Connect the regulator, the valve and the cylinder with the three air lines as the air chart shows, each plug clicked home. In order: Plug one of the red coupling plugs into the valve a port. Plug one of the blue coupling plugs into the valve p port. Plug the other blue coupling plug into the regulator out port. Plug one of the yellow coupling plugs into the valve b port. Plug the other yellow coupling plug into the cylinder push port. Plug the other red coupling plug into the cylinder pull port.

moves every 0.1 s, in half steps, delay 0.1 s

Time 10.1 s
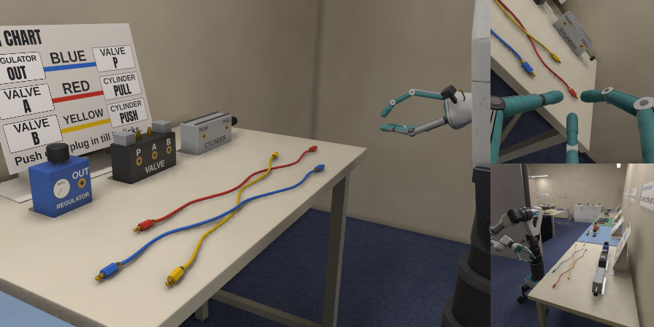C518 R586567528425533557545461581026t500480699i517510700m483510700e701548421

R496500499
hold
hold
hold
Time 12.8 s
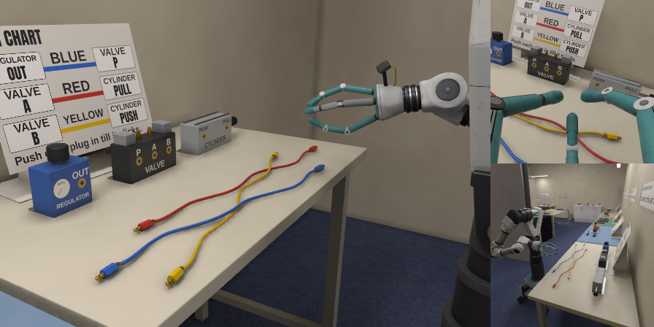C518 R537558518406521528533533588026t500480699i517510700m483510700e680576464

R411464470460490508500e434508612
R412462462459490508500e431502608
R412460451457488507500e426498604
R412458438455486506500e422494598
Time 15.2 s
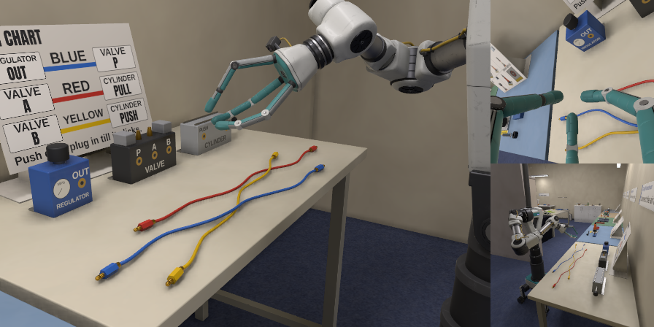C518 R487550459417553481552585513026t500480699i517510700m483510700e601533539

R505524543498530482500e483402521
R504520551499532485500e487404517
R506516556501532485500e491408514
R507512560502532488500e494412510
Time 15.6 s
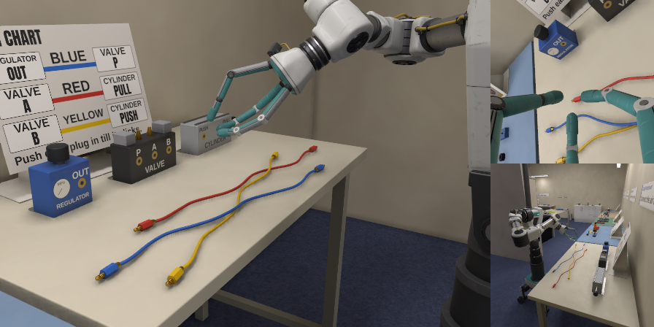C518 R488555468422562496562578500026t500480699i517510700m483510700e596513543

R506508562502532490500e497416507
R507504565502532494500e500422504
R507500565501532496500e505424504
R509498561503530497500e504432501
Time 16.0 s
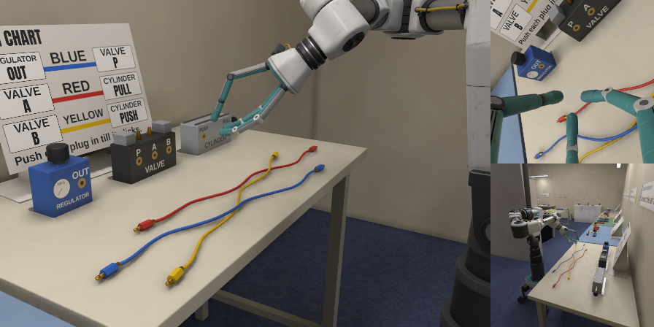C518 R489557479425566509565575490026t500480699i517510700m483510700e595503544

R509494559503528499500e508438501
R509492555503526499500e507446498
R510490553502524501500e510452497
R507490548502522501500e511456500
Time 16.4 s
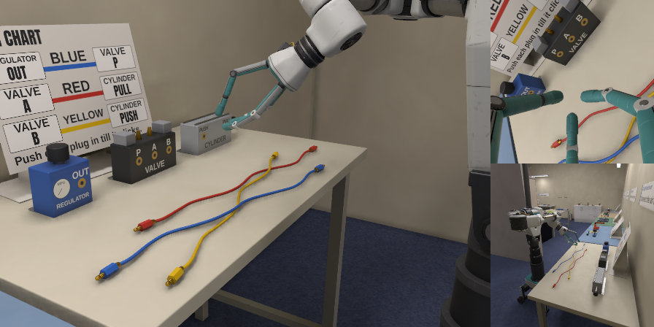C518 R491557492428566523562575479026t500480699i517510700m483510700e596490544

R508490541502520501500e509462499
R506490534502518501500e508468501
R507490526502514501500e507478498
R505492521501510503500e508484497
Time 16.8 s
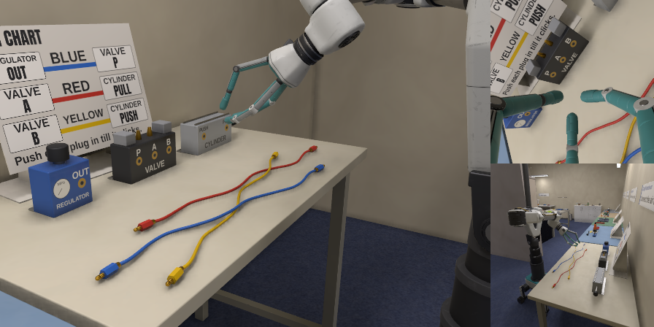C518 R492556499431565530560576473026t500480699i517510700m483510700e597485543

R503494514502506501500e507488498
R502496507502504501500e507492503
Re503496499
hold
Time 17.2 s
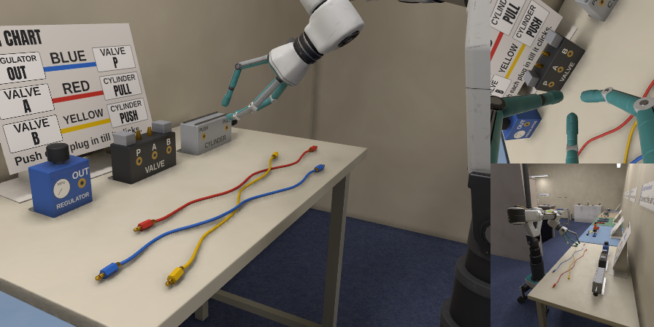C518 R492555503432565534558576471026t500480699i517510700m483510700e597483543

R501500496
hold
hold
hold
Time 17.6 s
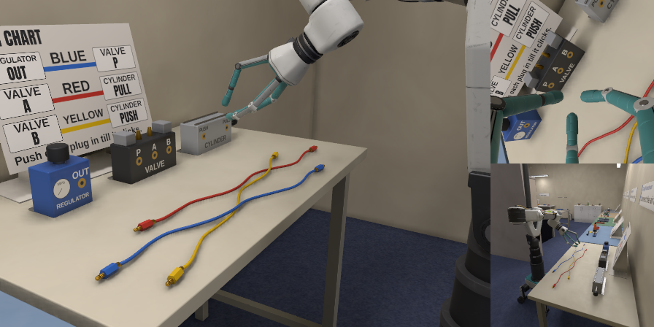C518 R492555503432564534558576471026t500480699i517510700m483510700e597482543

hold
R501498496
R502498494
hold
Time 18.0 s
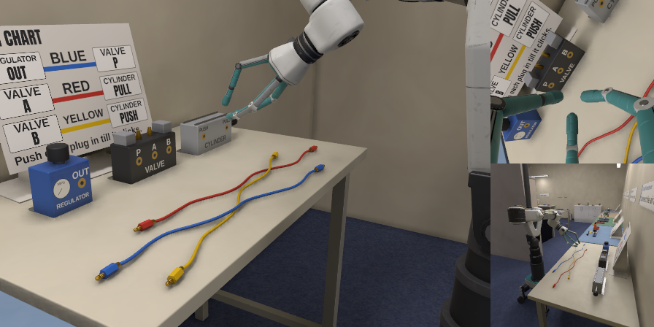C518 R493555503432564534558576471026t500480699i517510700m483510700e597482543

hold
hold
R494502489500490496500
R488508480497480490500
R480516473497468486500
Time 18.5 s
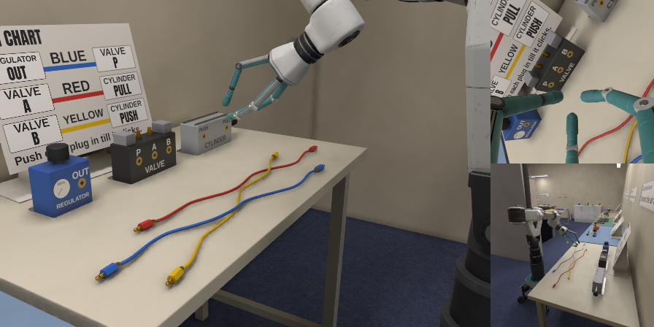C518 R493555502432565534558576472026t500480699i517510700m483510700e597482543

R476520467496462483500
R471522463496458481500e504498500
R469522463495458481500e500496500
R466522459495456481500e491494496
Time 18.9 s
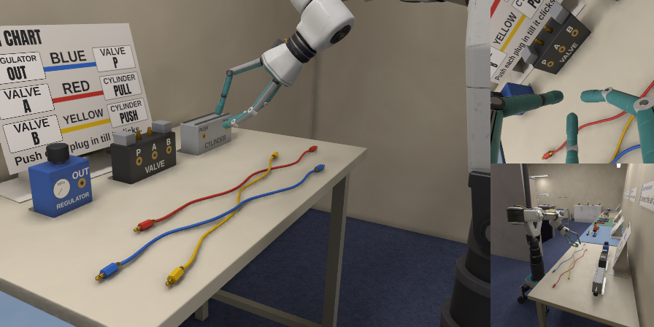C518 R489559496433572519569570483026t500480699i517510700m483510700e598482543

R466524459494456483500
R468524460495456490500
R471526463495456496500
R474524467497454503500
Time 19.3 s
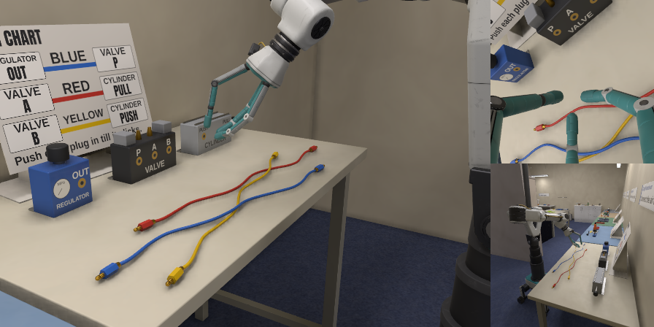C518 R484563489438579501579562500026t500480699i517510700m483510700e595482542

R475522469495454507500
R476524467496452509500
R474524467496454511500
R472526466496454511500
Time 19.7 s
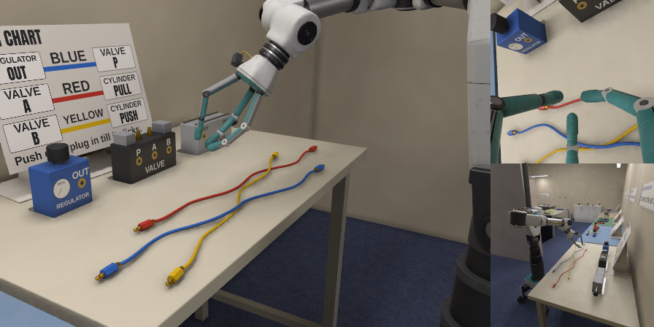C518 R480567483439577483575563519026t500480699i517510700m483510700e595488543

R472526466496454511500
R472526466496452511500
R472526468496452511500
R472526468496454511500
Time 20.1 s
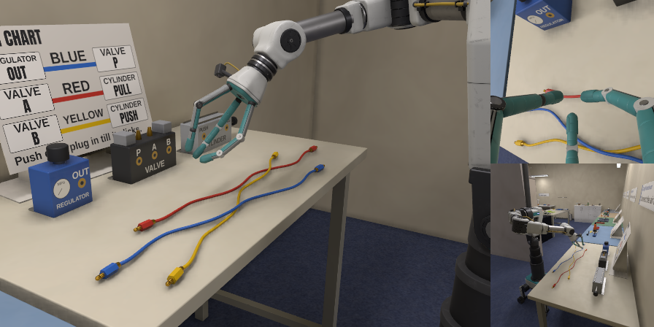C518 R475572475443573463563568538026t500480699i517510700m483510700e593504543

R471532465496456511500
R462546449494460510500
R454562435492466510500e446594462
R451564432492474510500
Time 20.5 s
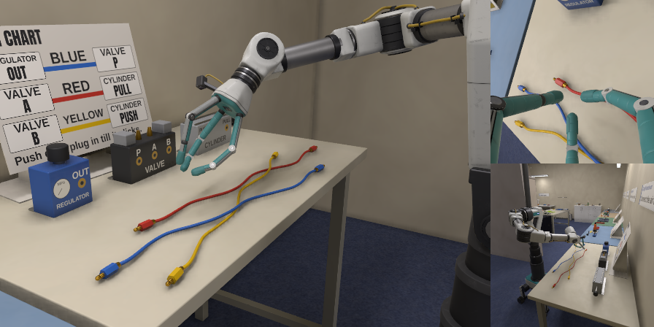C518 R471577470449569449549572549026t500480699i517510700m483510700e589515540

R458558441493480508500
R474534462495488507500
hold
R498504493
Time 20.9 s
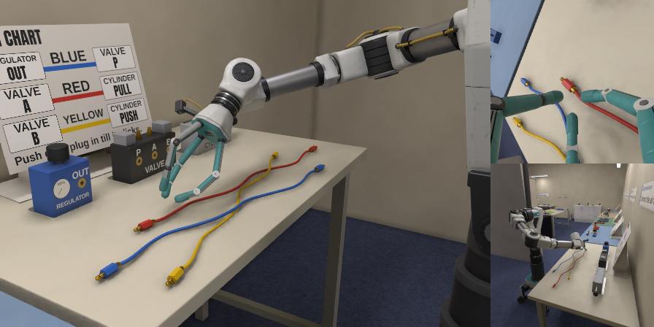C518 R464587459454565439540576551026t500480699i517510700m483510700e580527533

hold
hold
hold
R489508483t500501500i498499500m502499500
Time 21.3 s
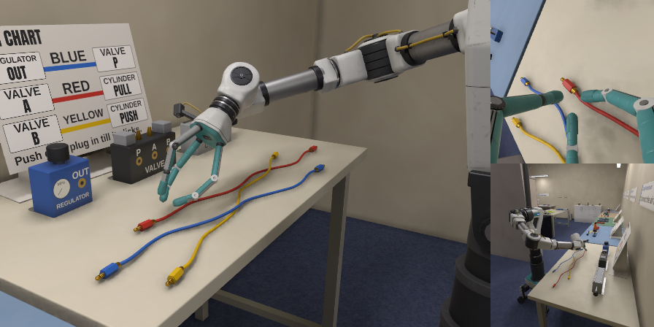C518 R463587459454564439539577551026t500480699i517510700m483510700e580528533

R477520470500498500500t500508498i490494497m510494497
R467532457t500502500i498499500m502499500
R465538459t500505499i493496498m507496498
R472538466t500498501i504502501m496502501
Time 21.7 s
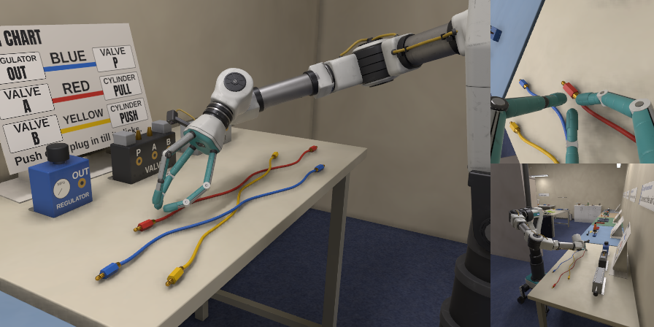C518 R459592453455564438538577551015t500485699i511506699m489506699e575532528

R481534476i503502501m497502501
R491522486
hold
hold
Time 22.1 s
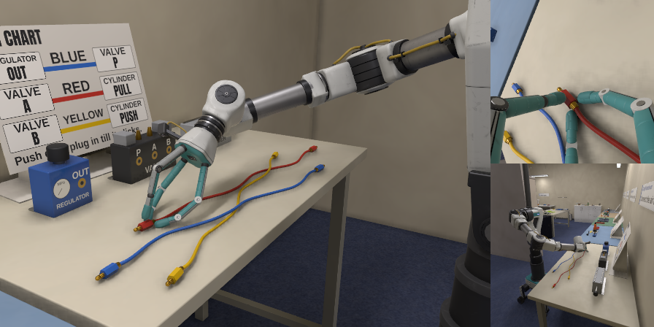C518 R457596451454564438538577551018t500484699i513507699m486507699e573534526

Ri502502501m499502501
Ri502503501m499503501
hold
Ri480490491m520490491
hold
R500500496500498500500
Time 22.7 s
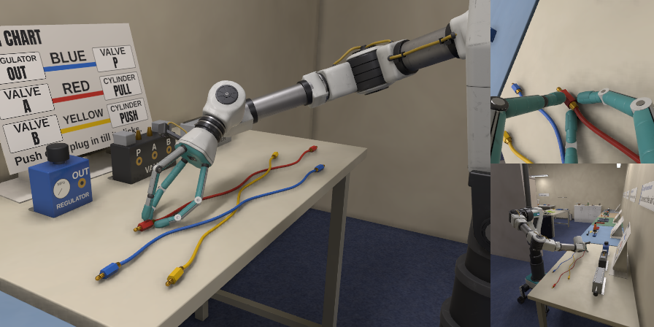C518 R457596451454564438538577551013t500484699i510505697m490505698e572534525

Ri485497495m515497495
Rt500502499i485498495m515499495
hold
Rt500502500i485498495
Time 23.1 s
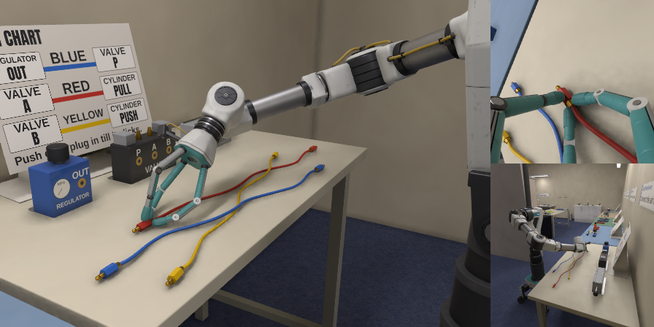C518 R457597451455564438538577552011t500482700i509501696m491501696e572535525

hold
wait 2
R501476503
R503456510503502499500
R504446517503512497500
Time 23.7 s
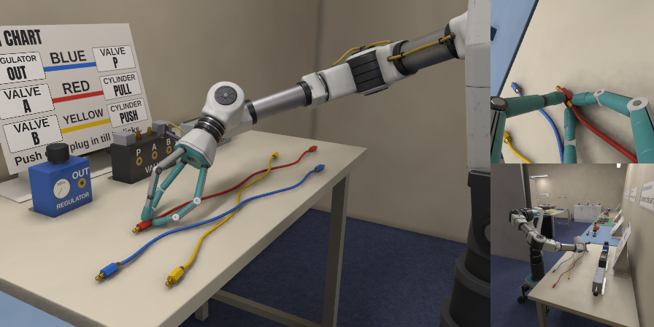C518 R457596451455564438538577552010t500483700i509502696m491502696e572535525

R507456522505524493500
R506470524505536491500
R506476524508542490500
R506480524509544488500e488386519
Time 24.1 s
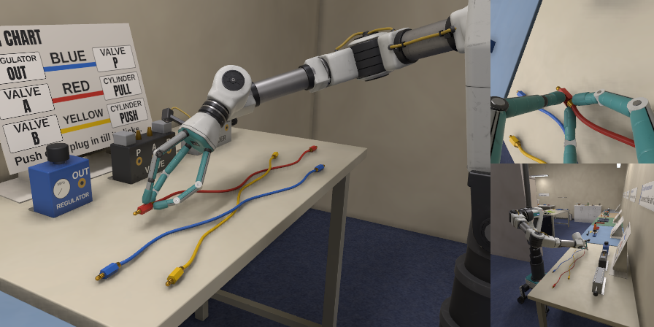C518 R457589455450567444545575549010t500483700i509502696m491502696e574525530

R507482526509546488500e479372509
R508484529509546488500
R509486533509546488500
R507486537509546488500
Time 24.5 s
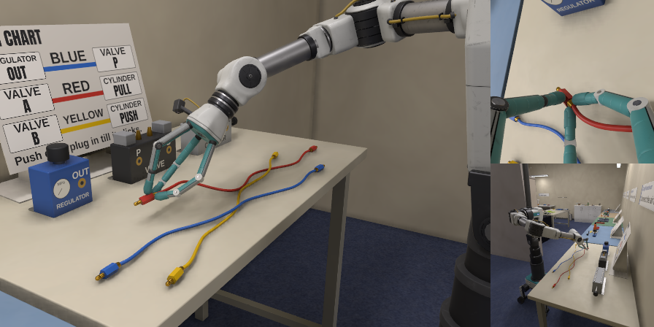C518 R457587461441573464563569537010t500483700i509502696m491502696e570500532

R506488539509546488500
R508490540507548494500
R508494540504548500500
R508496541502548505500e496484494
